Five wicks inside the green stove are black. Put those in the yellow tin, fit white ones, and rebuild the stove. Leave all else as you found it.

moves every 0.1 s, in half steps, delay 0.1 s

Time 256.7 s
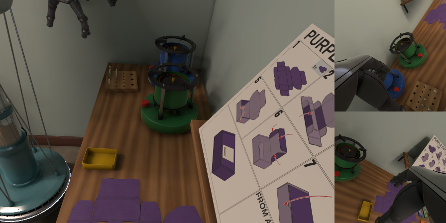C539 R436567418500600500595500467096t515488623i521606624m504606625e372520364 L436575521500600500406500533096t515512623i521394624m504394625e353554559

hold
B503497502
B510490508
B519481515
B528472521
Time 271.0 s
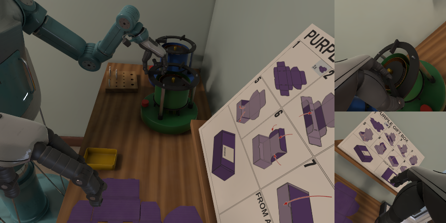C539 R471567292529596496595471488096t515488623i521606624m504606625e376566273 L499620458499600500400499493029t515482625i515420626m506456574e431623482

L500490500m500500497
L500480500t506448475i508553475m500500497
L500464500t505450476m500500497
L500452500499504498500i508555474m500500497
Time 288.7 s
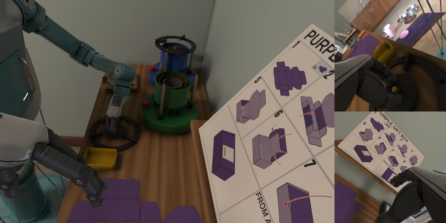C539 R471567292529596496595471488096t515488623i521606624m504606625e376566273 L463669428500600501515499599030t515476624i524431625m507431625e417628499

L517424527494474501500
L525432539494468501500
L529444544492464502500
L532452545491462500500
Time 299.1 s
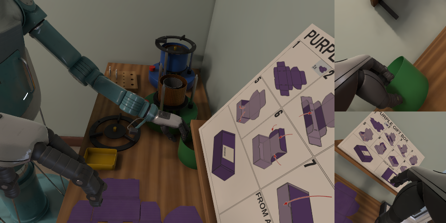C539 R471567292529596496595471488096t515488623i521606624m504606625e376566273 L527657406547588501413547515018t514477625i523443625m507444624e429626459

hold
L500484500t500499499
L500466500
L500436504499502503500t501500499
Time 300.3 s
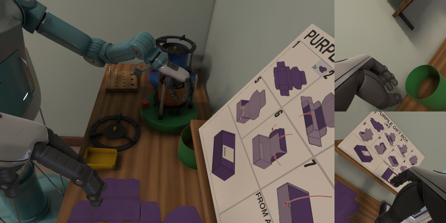C539 R471567292529596497595470488096t515488623i521606624m504606625e376566273 L524619423527596497408527528015t515474624i523443625m507444624e440613475

L490452593505514524500
L487470601505514524500
L486484603504512522500
L488496603504512518500
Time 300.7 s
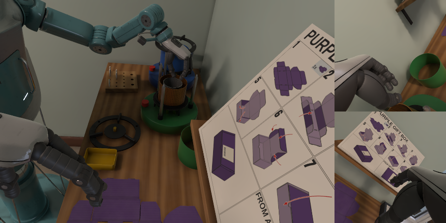C539 R471567292529596497595471488096t515488623i521606624m504606625e376566273 L521611443511599497408511538015t515474624i523443625m507444624e443604486

L489500595505510515500
L490502573503506512500
L492500545501504506500
L497502521
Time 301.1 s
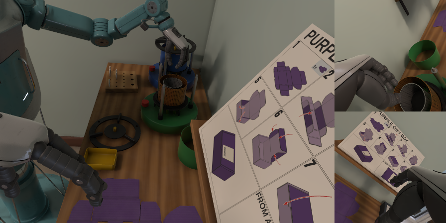C539 R471567292529596497595471488096t515488623i521606624m504606625e376566273 L519610461501600499410501544015t515474624i523443625m507444624e441600495

L499502507501500502500
L500500500
hold
hold
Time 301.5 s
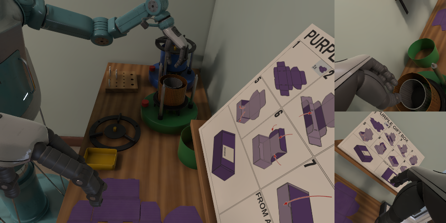C539 R471567292529596496595471488096t515488623i521606624m504606625e376566273 L518610463500600499410500544015t515474624i523443625m507444624e441600497

Lt500502501i500495501m500499500
Lt500515502i501477502m501489502
Lt498535499i501451496m501462501
Lt499550488i500441485m499443493
Lt501546481i497452481m497443484
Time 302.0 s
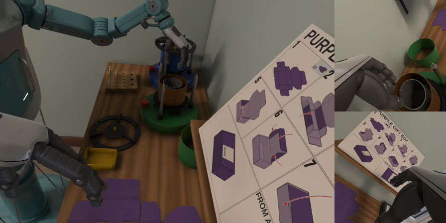C539 R471567292529596496595471488096t515488623i521606624m504606625e376566273 L518610463500600500410500544049t514489626i524419627m508430627e441600496

Lt500528484
Lt501513489i498489492
Lm499492494
hold
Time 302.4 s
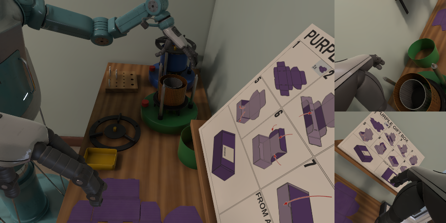C539 R471567292529596496595471488096t515488623i521606624m504606625e376566273 L518610463500600499410500544096t514534609i521372608m505375612e441600496

L501508497t500497504i500505504m500503503
L502520490i500505504m500504504
L502544486502498499500t500496504i500504504m500504504
L502572486t500496502i500502501m500501500
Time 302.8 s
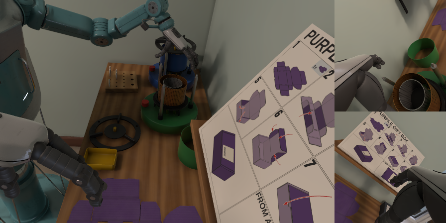C539 R471567292529596496595471488096t515488623i521606624m504606625e376566273 L519612462500600499410500544096t515533610i521374610m504374612e441601496

L502580490t501484508i500510505m500506502
L501568497t500498501i500501500m500501500
L500550500t500491505i500507504m500504502
L500536500t500508496i500495498m500497500
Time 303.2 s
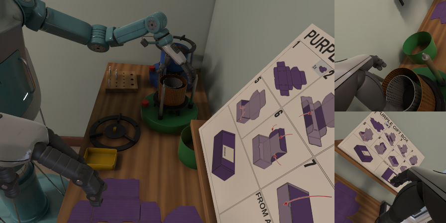C539 R471567292529596496595471488096t515488623i521606624m504606625e376566273 L519627460500600500410500543096t515523616i521381614m504378614e437608496

L499522498t500499501i500501501m500501501
Lt500507496i500495498m500497499
L500502500
hold
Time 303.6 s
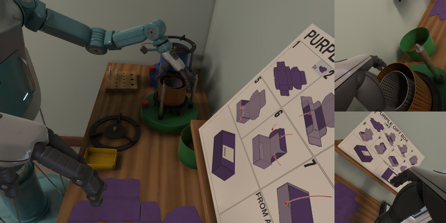C539 R471567292529596496595471488096t515488623i521606624m504606625e376566273 L519632460500600500410500543096t515526615i521379614m504377614e436610496

hold
Lt500498501i500504503m500503502
Lt500496503i500506504m500505504
Li500506505
Li500506504m500505504
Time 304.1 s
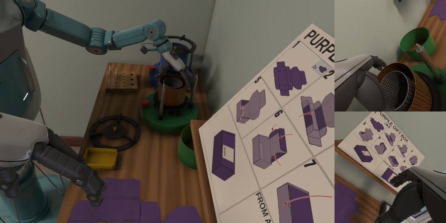C539 R471567292529596496595471488096t515488623i521606624m504606625e376566273 L519632460500600500410500543096t515529613i521378614m504377614e436610496

Lt500499501i500506504m500505504
Lt500498501i500507504m500505504
Lt500497501i500504502m500506503
Lt500496502i500500499m500506503
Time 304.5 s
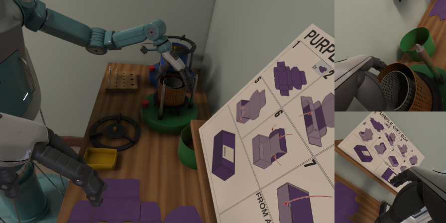C539 R471567292529596496595471488096t515488623i521606624m504606625e376566273 L519632460500600500410500543096t515525616i521386620m504384620e436610496

Lt500496503m500506503
Lt500496503m500505503
Lt500498501i500498499m500505502
Li500500501m500502501
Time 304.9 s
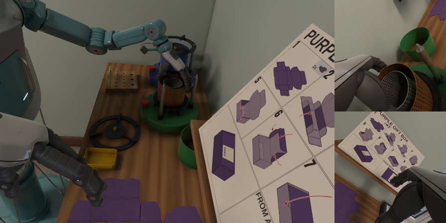C539 R471567292529596496595471488096t515488623i521606624m504606625e376566273 L519632460500600500410500543096t515521618i521387619m504390623e436610496

Lt501490503i500505503m500505501
Lt500482505i500511504m500508501
L500498500t500477505i500514504m500511501
L500486500
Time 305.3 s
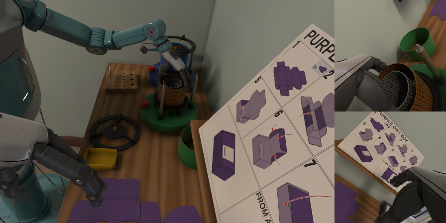C539 R471567292529596496595471488096t515488623i521606624m504606625e376566273 L519632460500600500410500543096t515517620i521389621m504391624e436610496

L500468500t499479505i499513504m500513502
L500438500
L500412500
L500396500500502500500
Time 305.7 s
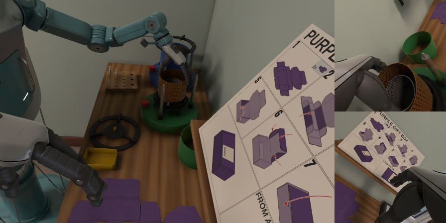C539 R471567292529596496595471488096t515488623i521606624m504606625e376566273 L519623460500600500410500543096t515516620i521389621m504391624e437607496

L499392498
L498392490500504500500
L494398477500506500500
L487420453500506500500
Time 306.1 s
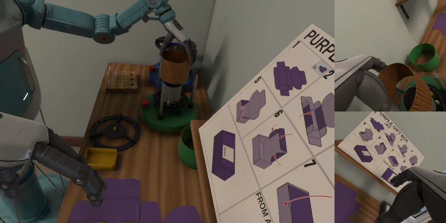C539 R471567292529596496595471488096t515488623i521606624m504606625e376566273 L518601459500600500411500545096t515516621i521389621m504390624e444596494

L479442426500506500500
L474464406500508500500
L473480398500508500500t498481503i500515504m501514502
L471496394500508500500
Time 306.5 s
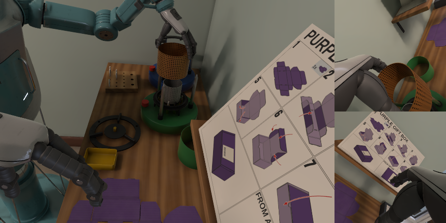C539 R471567292529596496595471488096t515488623i521606624m504606625e376566273 L514590442500600500413500550096t516516621i521389621m504390624e448589486

L469510395498510501500e508504455
L471532403498510501500
L476556414500510500500
L482580433500510500500
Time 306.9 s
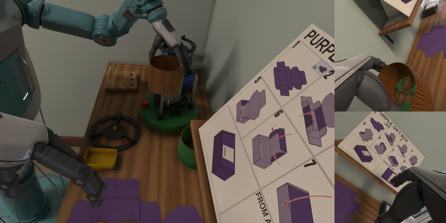C539 R471567292529596496595471488096t515488623i521606624m504606625e376566273 L508594421500600500417500556096t516515621i522388620m505389624e450590476

L485594449498510501500t497483503i499516505m501516502
L490602463498508501500
L491606471500508500500
L494608477500508500500
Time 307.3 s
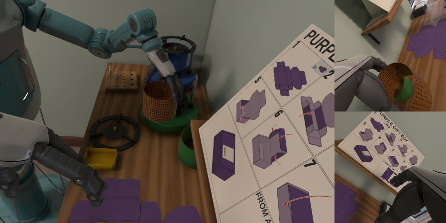C539 R471567292529596496595471488096t515488623i521606624m504606625e376566273 L505614411500600500421500561096t515515621i522388620m505389624e446602472

L493608479500508500500
L494608483500508500500
L496606486500506500500
L499602494500504500500t498484503i499517505m500516502
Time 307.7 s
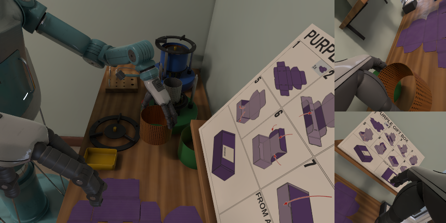C539 R471567292529596496595471488096t515488623i521606624m504606625e376566273 L504637407500600500424500565096t515515621i522388620m505389624e441613472

L499592498500504500500
L500568500
L498546501
L498532501
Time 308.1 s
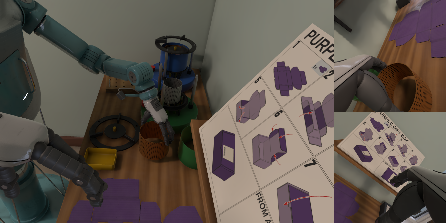C539 R471567292529596496595471488096t515488623i521606624m504606625e376566273 L504654406499600500426499567096t515516621i522389621m505390624e436620471

L500524500
L500514500
hold
hold
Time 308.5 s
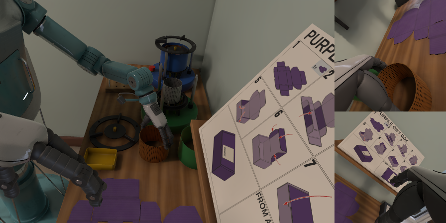C539 R471567292529596496595470488096t515488623i521606624m504606625e376566273 L504658406500600500426499567096t514516621i522389621m504390624e435621471

Lt500488503i499512504m501511502
Lt500496501i499504502m500504501
L500504500t500501500i500499500m500499500
Lt500501499i500499499m500499499
Lt500502499i500499499m500498499
Lt500502498i500499498m500498498
Lt500504497i500495496m500493495
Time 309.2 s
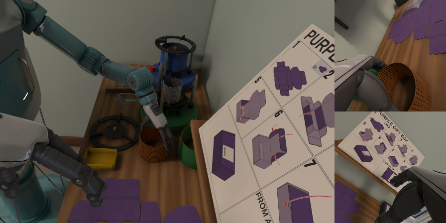C539 R471567292529596496595471488096t515488623i521606624m504606625e376566273 L504659406500600500426499567096t515519620i522386619m504388623e435621471

Lt502511493i500488490m500488490
Lt500510494i500489492
Li500495497
Li499500501
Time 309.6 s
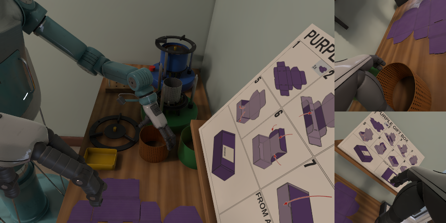C539 R471567292529596496595471488096t515488623i521606624m504606625e376566273 L504659406500600500426499567096t516529613i522375610m504376614e434621471

Lt500501499
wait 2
L500498500
L500486500
L501468502
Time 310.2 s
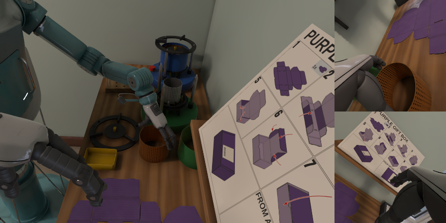C539 R471567292529596496595471488096t515488623i521606624m504606625e376566273 L503658406500600500426499567096t515531612i521376612m504375613e434621471

L502442508500498500500
L503422516500496500500
L509412533500492500500
L514412549500490500500
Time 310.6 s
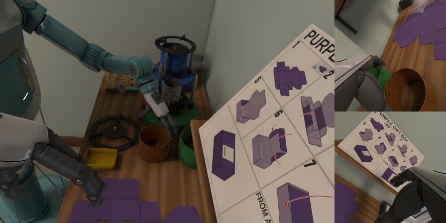C539 R471567292529596497595471488096t515488623i521606624m504606625e376566273 L504645408500600500425500566096t515531612i521376612m504375613e437618473

L515414557500488500500
L516418563500488500500
L518428571500488500500
L519438579500488500500
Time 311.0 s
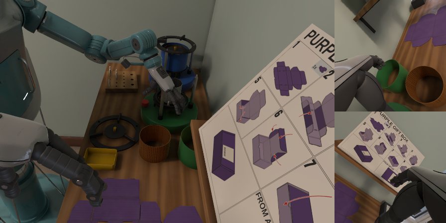C539 R471567292529596497595471488096t515488623i521606624m504606625e376566273 L507627421500600500419500559096t515531612i521376612m504375613e441612479

L523452588500488500500
L526466594501486502500
L525472597501486502500
L525474597500488500500
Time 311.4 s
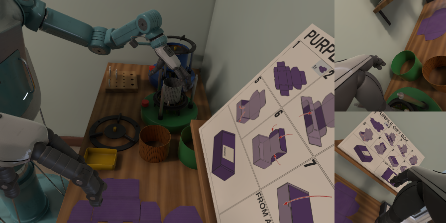C539 R471567292529596497595471488096t515488623i521606624m504606625e376566273 L512618437500600500415500552096t515531612i521376612m504375613e441606487

L524476595500490500500
L523478588500492500500
L517482565500494500500
L510490541
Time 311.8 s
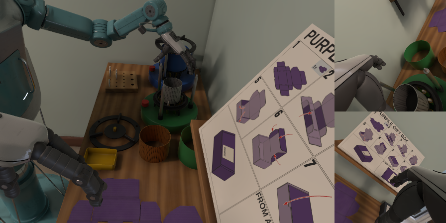C539 R471567292529596497595471488096t515488623i521606624m504606625e376566273 L517613459500600499411500545096t515531612i521376612m504375613e440601496

L505494520
hold
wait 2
Li500501501m500502501
Lt500496503i498505504m499515503
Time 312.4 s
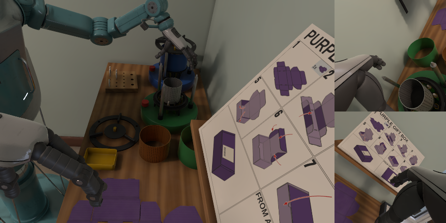C539 R471567292529596496595471488096t515488623i521606624m504606625e376566273 L518612463500600500410500544096t515531612i521376612m504375613e440600497

Lt502490507i496511508m500556497
Lt501485510i495516510m501571476
Lt500485508i497514507m502558462
Lt501490505i498509504
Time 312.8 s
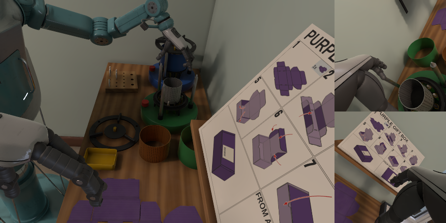C539 R471567292529596496595471488096t515488623i521606624m504606625e376566273 L518612463500600500410500544096t516522618i517385620m504429610e440600497

Lt499495502
Lm501502493
Lm501501494
Lm500501496
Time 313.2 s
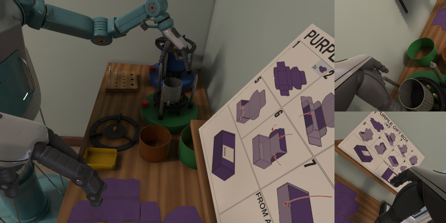C539 R471567292529596496595471488096t515488623i521606624m504606625e376566273 L518612463500600500410500544072t516512623i515394623m506455578e440600497

hold
hold
L500502500
L501514493500498500500
L502530486
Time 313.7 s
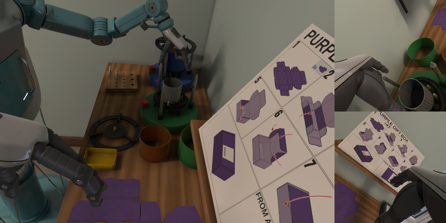C539 R471567292529596496595471488096t515488623i521606624m504606625e376566273 L518612463500600500410500544072t515512623i515394624m506456574e440600497

L502556486
L503578492
L501576497
L500560500
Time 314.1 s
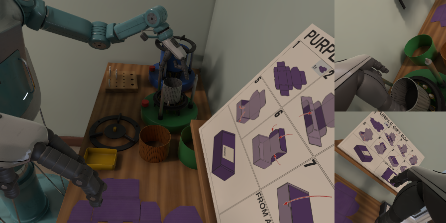C539 R471567292529596497595471488096t515488623i521606624m504606625e376566273 L518620460500600500410500543072t515512623i515394624m506456574e438605497

L500542500
L500530500
L500518500
L500506500
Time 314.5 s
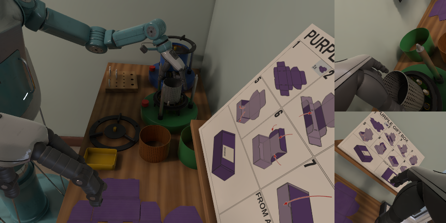C539 R471567292529596496595471488096t515488623i521606624m504606625e376566273 L518633460500600500410500543072t515512623i515394624m506456574e435610497

hold
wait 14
Lt500499500i500505501
Lt500495501i500511502
hold
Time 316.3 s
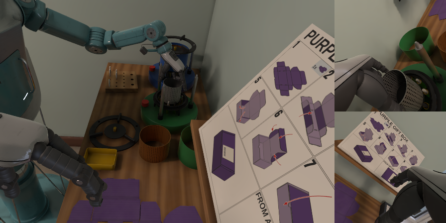C539 R471567292529596496595471488096t515488623i521606624m504606625e376566273 L519633460500600500410500543071t515512623i515396624m506456574e435610497

Lt500492501i500507501
Lt500493500i500505500
Lt500494500i500504500
Lt500495500i500501500
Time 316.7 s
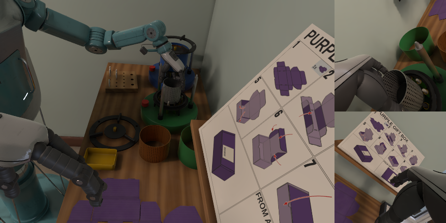C539 R471567292529596496595471488096t515488623i521606624m504606625e376566273 L519633460500600500410500543058t515505624i515406626m506456574e435610497

Lt500494500i500498500
Lt500494501i500506501m500500499
Lt500488501i501515501m500500497
Lt500481501i501524500
